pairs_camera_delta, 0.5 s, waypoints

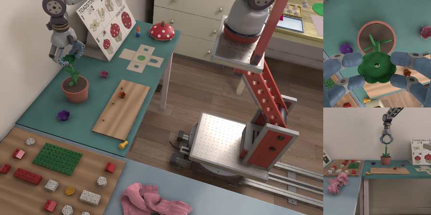R -380 -196 1072, -7 65 76, 60 -58 55, 36, tips 18 -26 130, 18 25 130, -18 26 130, -18 -26 130. Camera 938, 8 -65 -76

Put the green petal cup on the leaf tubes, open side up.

position x=-2 y=+16 z=+19 grip=-1 thumb thumb_x=+0 thumb_y=+0 thumb_z=+0 index index_x=+0 index_y=-1 index_z=+0 middle middle_x=+0 middle_y=+0 middle_z=-1 ring ring_x=+0 ring_y=+1 ring_z=+0
